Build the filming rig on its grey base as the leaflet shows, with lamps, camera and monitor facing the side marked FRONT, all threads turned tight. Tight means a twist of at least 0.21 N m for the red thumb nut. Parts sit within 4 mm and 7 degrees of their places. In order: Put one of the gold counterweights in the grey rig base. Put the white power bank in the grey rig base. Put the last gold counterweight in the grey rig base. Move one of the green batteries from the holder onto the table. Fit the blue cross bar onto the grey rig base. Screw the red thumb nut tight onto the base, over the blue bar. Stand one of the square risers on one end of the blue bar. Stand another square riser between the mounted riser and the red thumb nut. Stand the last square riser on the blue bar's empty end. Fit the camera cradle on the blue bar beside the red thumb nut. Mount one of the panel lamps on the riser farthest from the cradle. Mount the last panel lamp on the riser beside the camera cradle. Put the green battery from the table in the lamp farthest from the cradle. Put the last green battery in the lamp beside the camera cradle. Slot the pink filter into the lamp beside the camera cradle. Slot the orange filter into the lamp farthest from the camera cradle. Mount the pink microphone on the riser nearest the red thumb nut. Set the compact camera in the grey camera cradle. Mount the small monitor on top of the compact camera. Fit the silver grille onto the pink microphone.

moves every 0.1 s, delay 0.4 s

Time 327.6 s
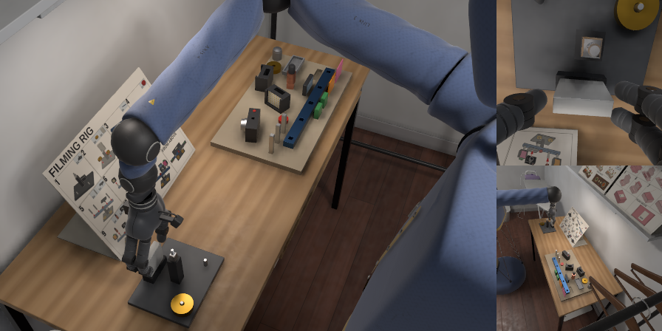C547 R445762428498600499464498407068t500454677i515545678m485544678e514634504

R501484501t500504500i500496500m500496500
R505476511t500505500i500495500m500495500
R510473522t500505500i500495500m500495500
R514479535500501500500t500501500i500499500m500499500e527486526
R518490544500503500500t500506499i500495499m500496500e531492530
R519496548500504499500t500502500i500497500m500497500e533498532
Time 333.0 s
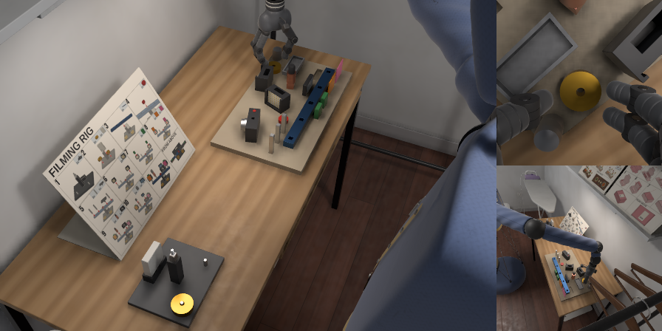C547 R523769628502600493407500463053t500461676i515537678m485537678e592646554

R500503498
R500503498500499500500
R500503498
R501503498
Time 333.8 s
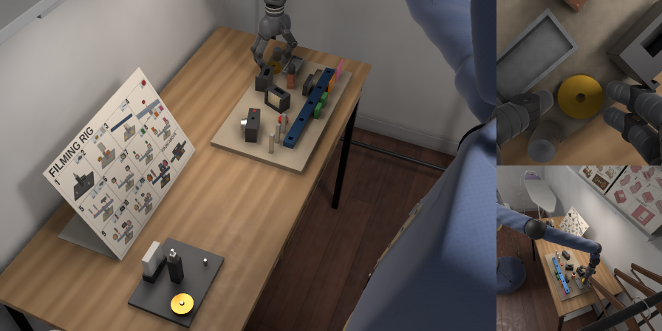C547 R523773627503600494408500461053t500461676i515537678m485537678e591648554

hold
hold
hold
hold
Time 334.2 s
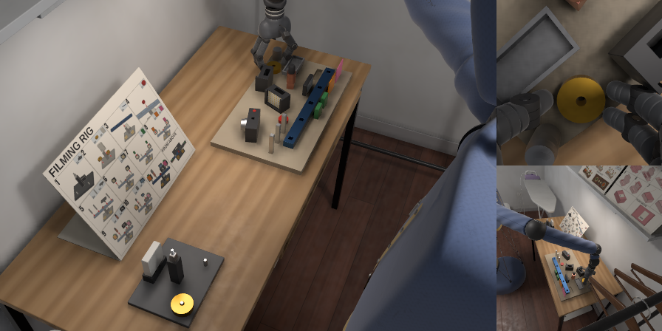C547 R523775627503600494408500460053t500461676i515537678m485537678e591649554

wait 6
R501499498
R501500498
R501501498
R500501498
R501498498
hold
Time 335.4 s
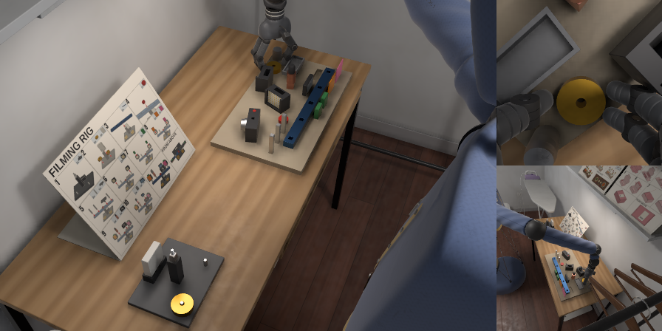C547 R524775627503600494408500460053t500461676i515537678m485537678e591649554

Rm500501500
hold
hold
hold
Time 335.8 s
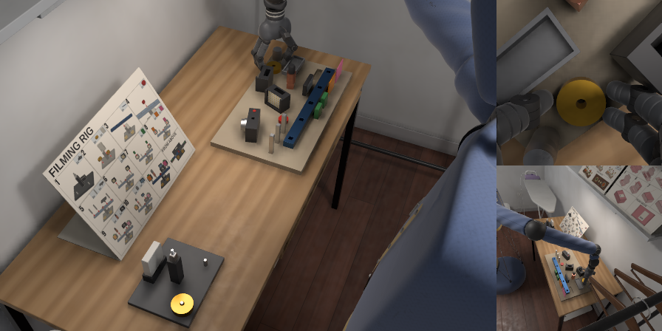C547 R524775627502600494408500460053t500461676i515537678m485537678e592650554

R500497499
Rt500504500i500496500m500497500
R500498498t500505500i500495500m500496500
Rm500496500
Rt500505500i500495500m500496500
Rt500499500i500496500m500496500
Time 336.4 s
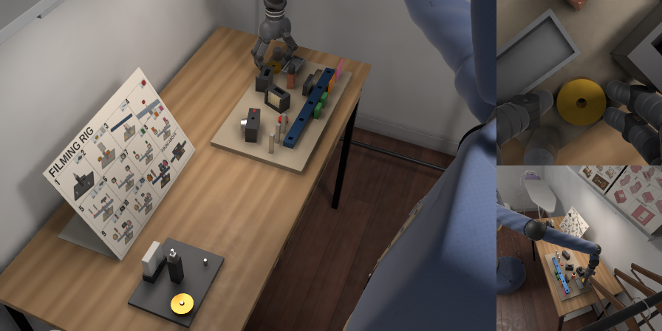C547 R524775627503600494408500460052t500462676i515537678m485537678e591649554

Rt500499500i500496500m500496500
Rt500507498i500496499m500496499
Rt500516496i500492498m500492498
Rt500522493i500487496m500487496
Rt500520494
Rt500520494i500486496m500485496
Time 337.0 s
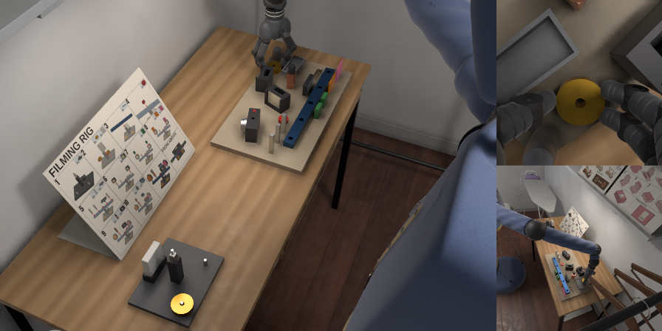C547 R524775627503600494408500460040t500468676i515530678m485532678e591649554

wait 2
R500490498
R500481497
R499467493
R498457485500499500500
R494457472500498500500
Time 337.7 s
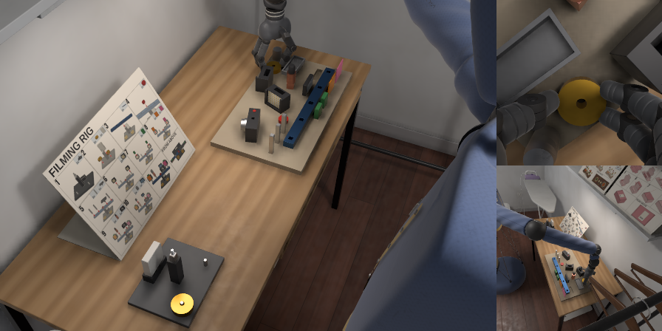C547 R523774627503600494408500460040t500468676i515530678m485532678e592649554

R492466461500497500500e513479500
R488478452500495500500e511484500
R487489448499494500500e509492500
R487496446499493500500e505496500
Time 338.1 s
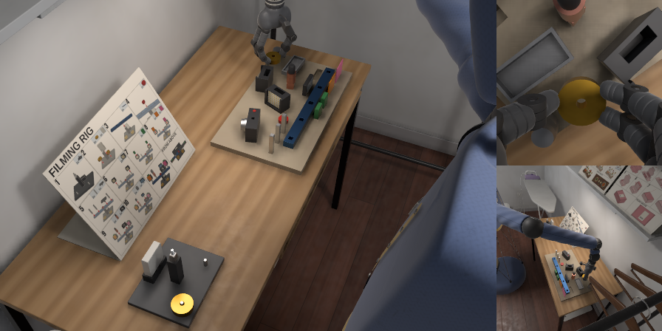C547 R522757619502600495409500458040t500468676i515530678m485532678e599639555

R488499446499493500500
R487499446499492500500
R487499446499492500500
R487499446499492500500e492498499
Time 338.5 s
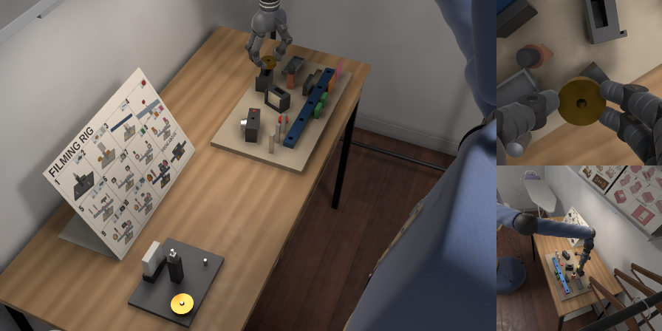C547 R516754596503600495413500450040t500468676i515530678m485532678e607632555

R487499446499492500500
R486499446499492500500
R488500446498492500500
R488499447499492500500e485500498
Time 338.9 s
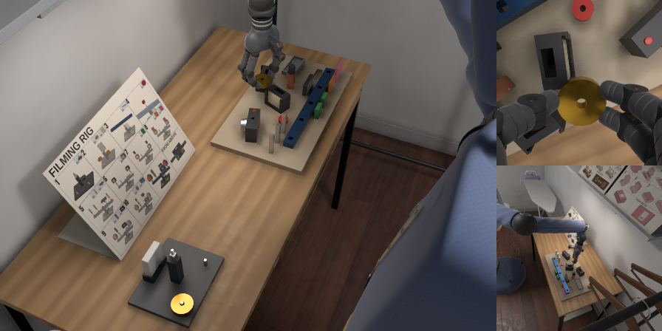C547 R511754576504600496419501441040t500468676i515530678m485532678e608631555

R487499447499492500500e482498497
R486499446499492500500e481500497
R488499447499492500500e479501496
R488499447499492500500e479500496
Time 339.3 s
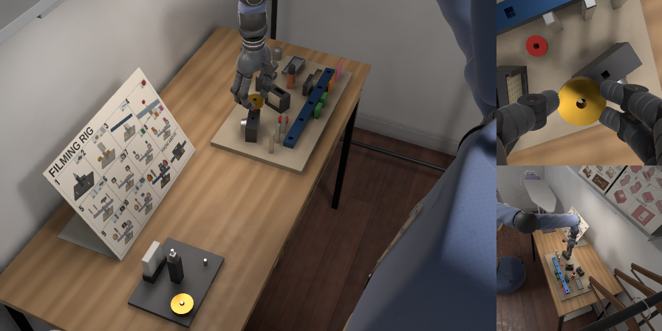C547 R505755553505600496427501431040t500469676i515530678m485532678e603630554

R488499447499492500500e476501495
R487499447499492500500e474501494
R487499447499492500500e471500492
R488500447499492500500
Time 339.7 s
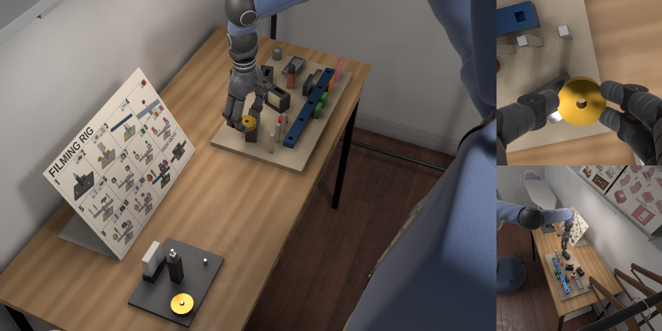C547 R499756530505600496436500423040t500469676i515530678m485532678e594628552

R488500447500492500500
R488499447500492500500
R487499446499491500500e466500487
R487499447499492500500e464499484
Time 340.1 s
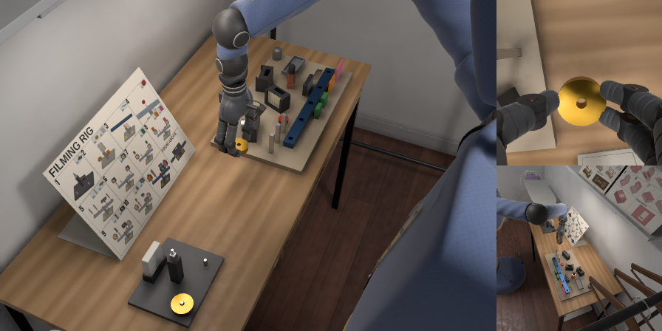C547 R494756507506600497446500416040t500469676i515530678m485532678e581628548

R487499447499492500500e463503483
R487499447500492500500e463503482
R488500447500492500500e462504480
R488500447499493500500e463504478
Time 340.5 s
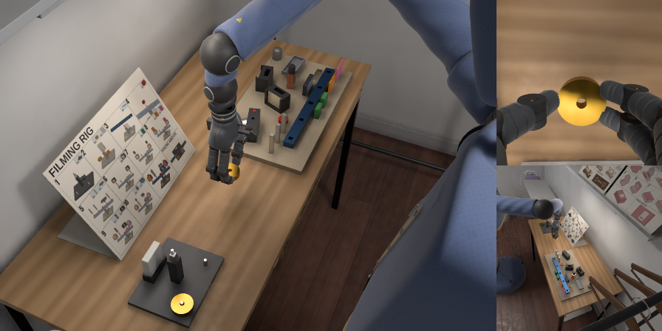C547 R488757484506600497457500410040t500469676i515530678m485532678e564628542

R488500447499494500500e463504476
R488501448500495500500e462506473
R487504449500497501500e465509475
R489513453499498501500e467514475
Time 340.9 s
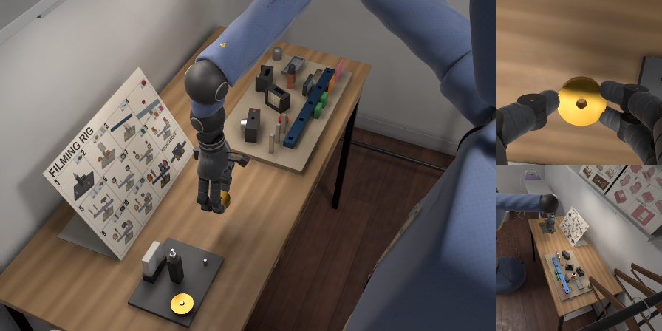C547 R482758461507600498468500405040t500469676i515530678m485532678e546628532

R491519461499498500500
R495519476
R498515489
R500507496
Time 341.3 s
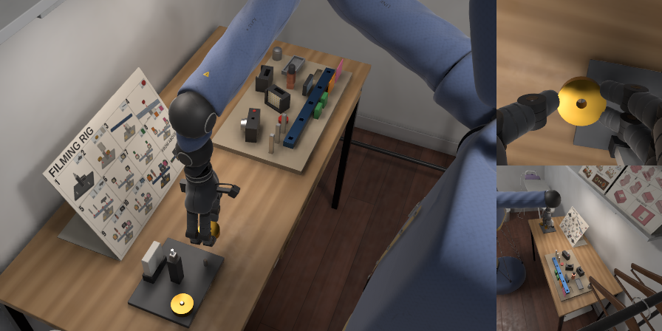C547 R476762437507600498474500403040t500469676i515530678m485532678e529632520

R501501498
hold
hold
hold
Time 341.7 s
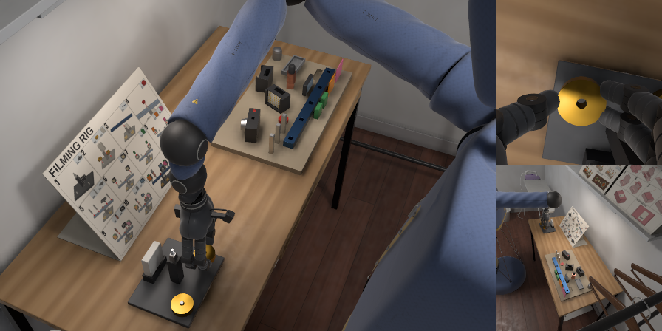C547 R475768432507600498475500403040t500469676i515530678m485532678e524637515

hold
R500499500
R499499500
hold
hold
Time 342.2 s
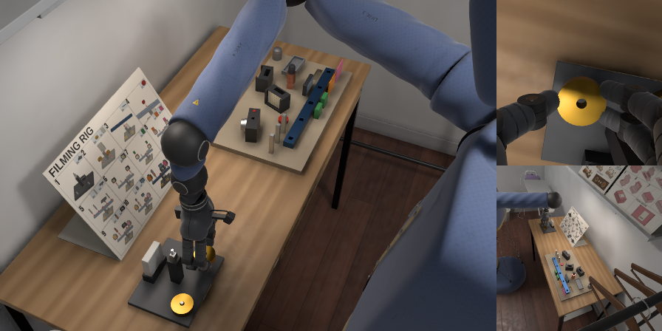C547 R475768432507600498475500403040t500469676i515530678m485532678e524638516

hold
R501499498
R501500499500500501500
R501502499
R501503499
R501504499
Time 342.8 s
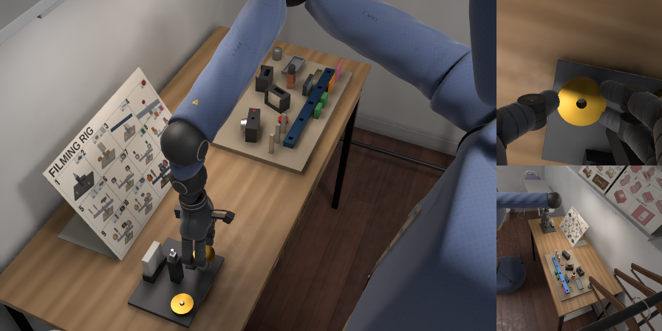C547 R475769433507600498475500403040t500469676i515530678m485532678e524638516

R500504499
R500503499
R500503499
R500504498
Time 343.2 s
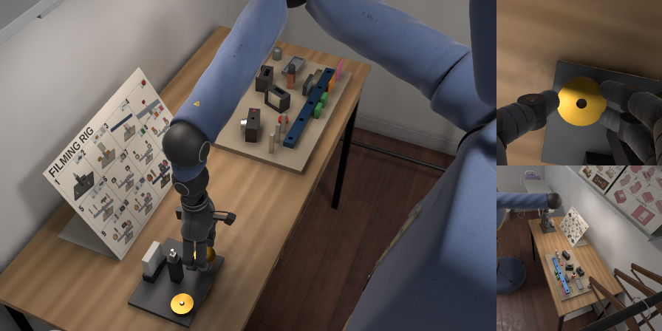C547 R475771433506600498475499403040t500469676i515530678m485532678e524640516

R500504498
R500504499
R501504499
R501504499
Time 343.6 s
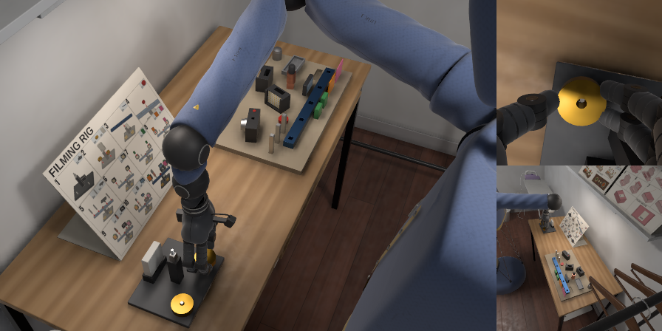C547 R475773433506600498475499403040t500469676i515530678m485532678e524641516

R500503499
R500503499
R500504499
R500503499e500502500
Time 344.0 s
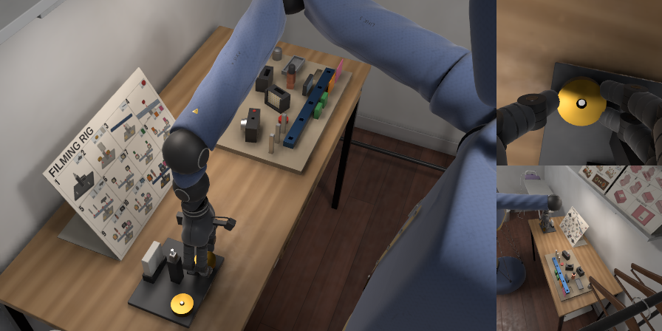C547 R475775433506600498475499403040t500469676i515530678m485532678e523643516

R500498499t500518495i500485496m500484496e501501501
hold
hold
hold
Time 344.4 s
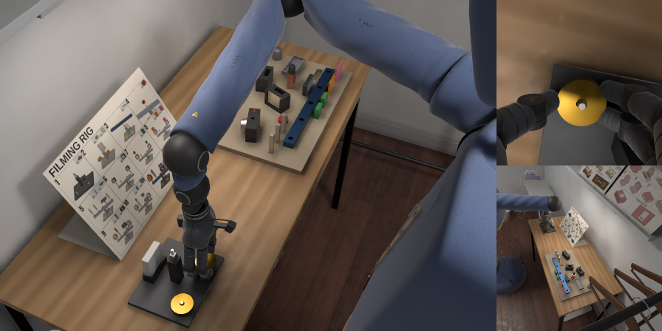C547 R475777433506600498475499403040t500469676i515530678m485532678e523644516

hold
hold
R500499499t500513496i500490497m500489497
Rt500504499i500497499m500497499
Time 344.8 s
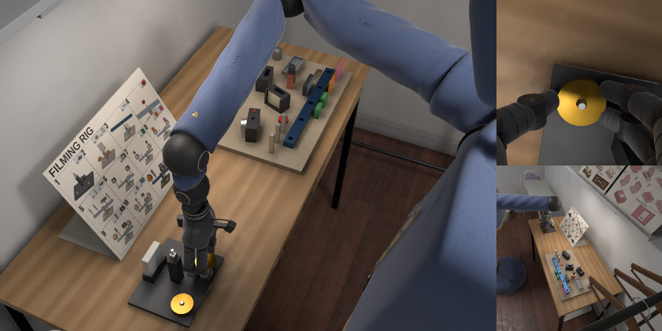C547 R475777433506600498475499403041t500468676i515531678m485532678e523645516

Rt500499500i500501500m500501500
Rt500498500i500502500m500502500
Rt500497500i500503500m500503500
Rt500496500i500505500m500504500
Rt500493500i500507500m500506500
Rm500504500
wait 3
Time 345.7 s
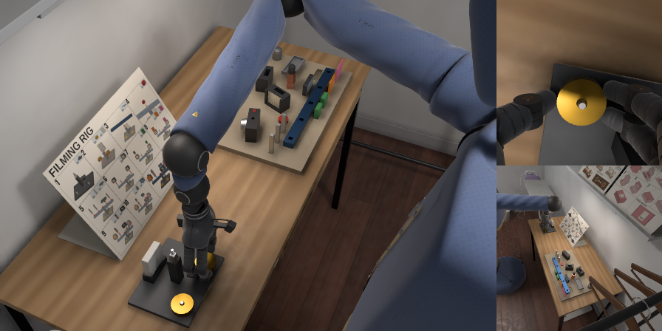C547 R475777433506600498475499403054t500461676i515537678m485538678e523645516

hold
R500492498t500504500i500495500m500495500
R502485501t500511500i500488500m500488500
R510481515500499500500t500511500m500488500
R519481529500498500500t500511500i500489500m500489500
R524484539500495500500t500504499i500497499m500497499e536483528
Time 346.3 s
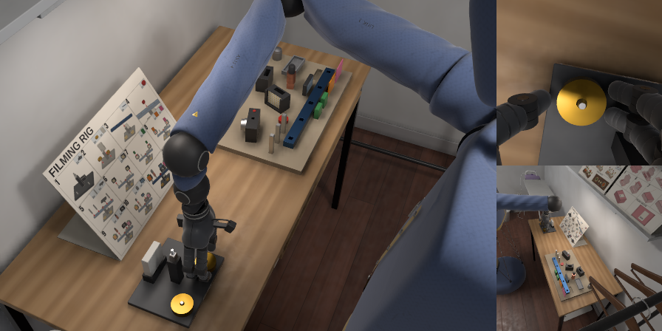C547 R475777433506600498475499403057t500459676i515539678m485539678e523644516

R527488542501492500500t500502500i500498500m500498500
R527490543501490500500t500503499i500497499m500497499
R527491543501487500500t500510497i500492498m500491498
R527491543501485500500t500501500i500499500m500499500e542485523
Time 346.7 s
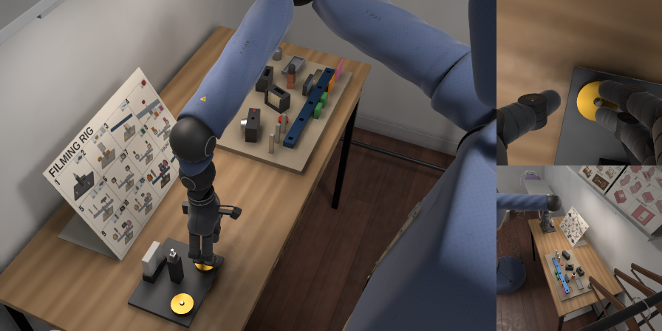C547 R481769442505600498477499403032t500472676i515527678m485526678e535637525

R527491544502484500500t500506499i500495499m500495499
R527490544502484500500t500495502i500503501m500503501
R528491543502484500500t500503500i500498500m500498500
R527491544502484500500t500496502i500503502m500504502e548490518
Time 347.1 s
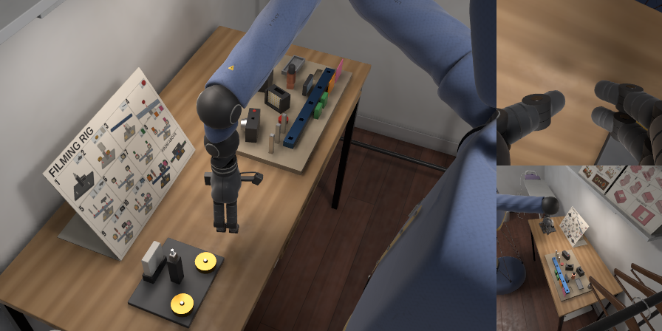C547 R493765462505600500495500400021t500478674i515522676m485521677e554631537

R527491544502484501500t500498501i500502501m500503501e551490516
R527490543501483501500e554493515
R528490543501483500500e556496514
R527491544501484501500e556498511
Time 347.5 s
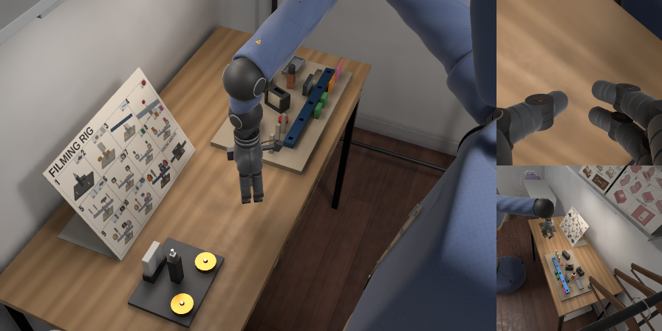C547 R505762482503600503520502402022t500477675i515522677m485521677e575626546

R527491544502484501500e556499509
R527490544502484501500e557501507
R527491543501484501500e558503505
R527491544501484501500e557503502
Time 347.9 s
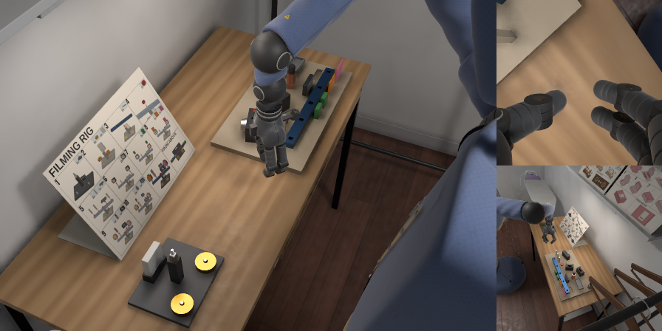C547 R519758505500600504546504412027t500475676i515524678m485524678e600623552

R527491544501484501500
R527490543501484501500e558518500
R527490544501484501500e557525499
R527491544501484501500e552519496
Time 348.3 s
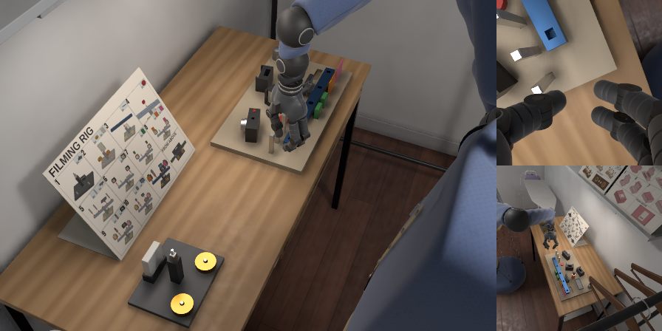C547 R529755522498600505565505424027t500475676i515524678m485524678e625623554

R527492544501485501500e544511493
R527496544501488501500e538512493
R526502542501491501500e532512493
R522515536501494500500
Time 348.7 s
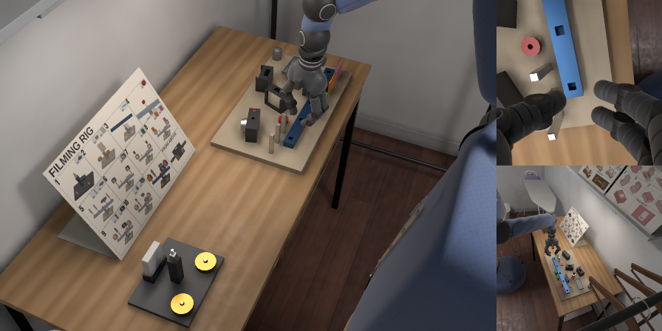C547 R543750545494600504583507445027t500475676i515524678m485524678e650631553

R517525527501496500500
R509524515e505518501
R504518504e501519502
R500508499
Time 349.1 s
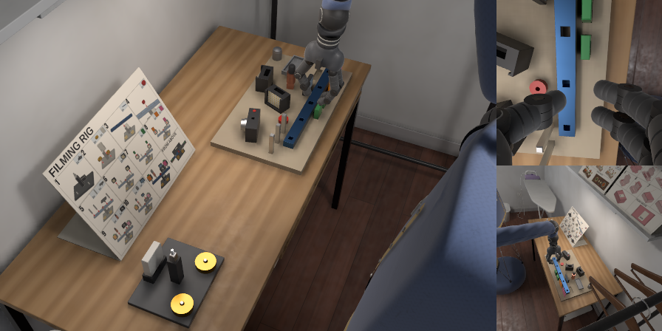C547 R554753564492600503590508458027t500475676i515524678m485524678e664636550

hold
hold
hold
hold
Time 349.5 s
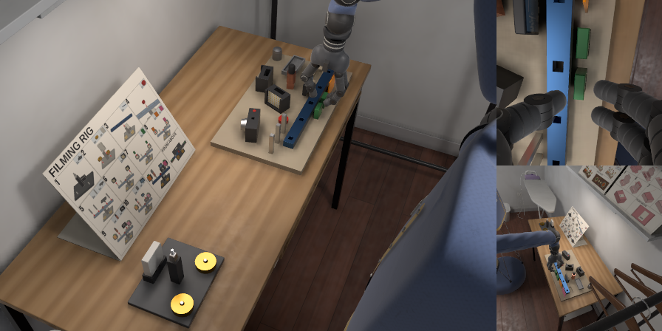C547 R557762568492600503591508459027t500475676i515524678m485524678e665641550

hold
R500503499
R500508500
R499515501e497513502
R498519501e499516502
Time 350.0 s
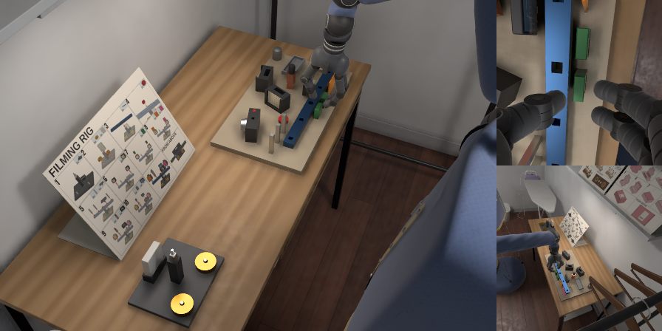C547 R557761568492600503591509459027t500475676i515524678m485524678e665641550

R499517499e498513502
R499510499e500507501
R500504498e501503500
Re501502500
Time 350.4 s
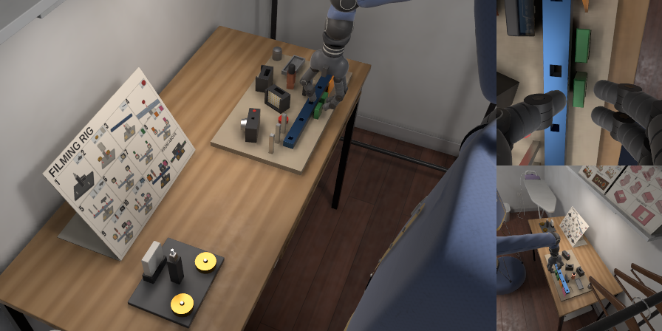C547 R556767569492600503591509459027t500475676i515524678m485524678e664646551

Rt500504500i500495500m500495500
R500500499500500500500
Rt500504500m500495500
Rt500504500i500495500m500495500
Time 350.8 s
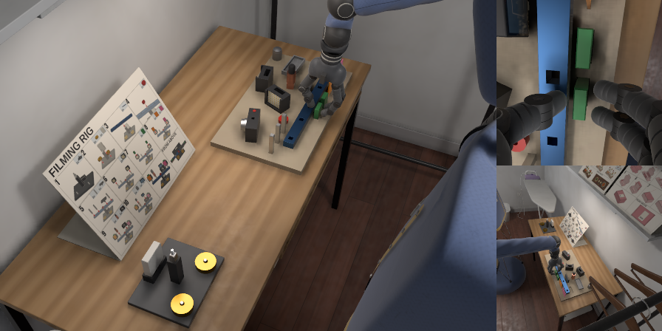C547 R556771569491600504591509459027t500475676i515524678m485524678e664647551

Rt500504500i500495500m500495500
Rt500505500i500495500m500495500
Rt500505500i500495500m500495500
Rt500505500i500495500m500495500
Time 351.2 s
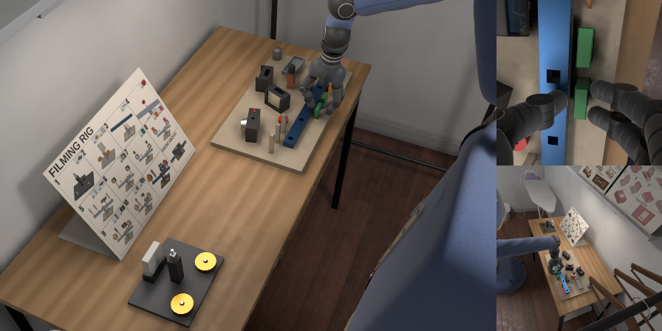C547 R556771569491600504591510459019t500477676i515519678m485519678e664647551

Rt500501500i500499500m500499500
Rt500508497i500495498m500495498
Rt500516493i500490495m500490495
Rt500521491i500486494m500486494
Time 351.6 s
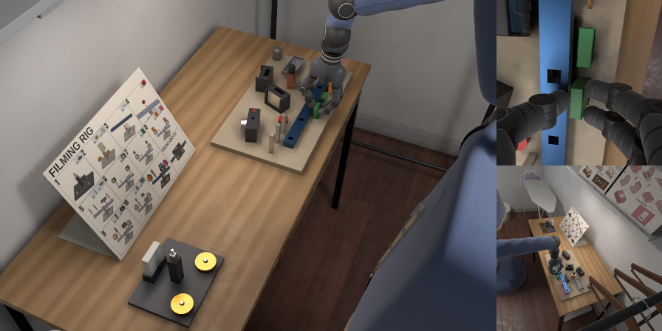C547 R556771569491599504591510459013t500479677i515515678m485514678e664647551

hold
Rt500519492
Rm500487494
hold
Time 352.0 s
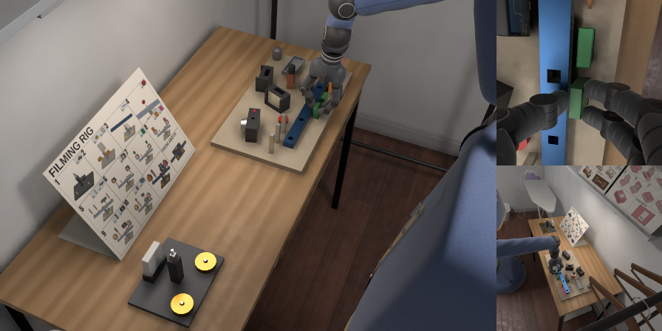C547 R556771569491600504591510459010t500480676i515513678m485513678e664647551

hold
R501495498
R501489498
R500479499
R498471499
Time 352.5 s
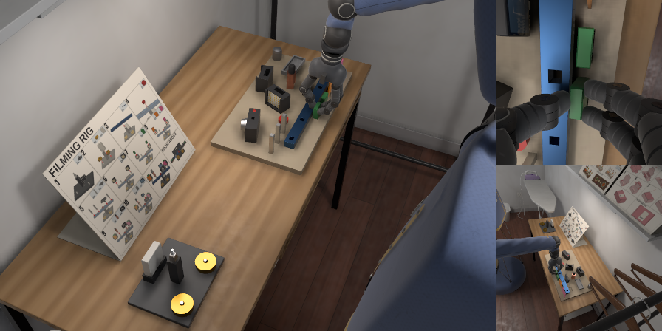C547 R556771569491600504591510459009t500481676i515513678m485513678e664647551

R490462501
R481457503e485484503
R468463506e472480506
R457474508
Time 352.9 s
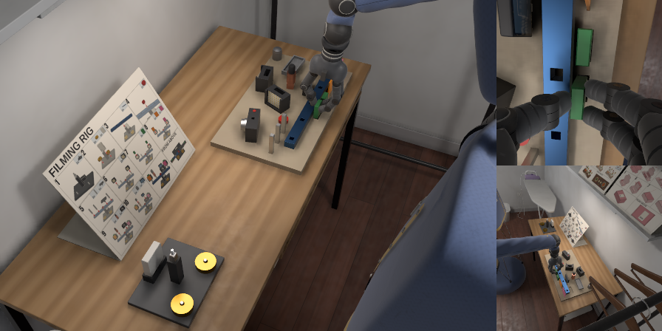C547 R556763569491600504591510459009t500482676i515513678m485513678e666645551

R452487509t500516493i500485493m500486494
R450495510
R449499510e448493506
R449500510
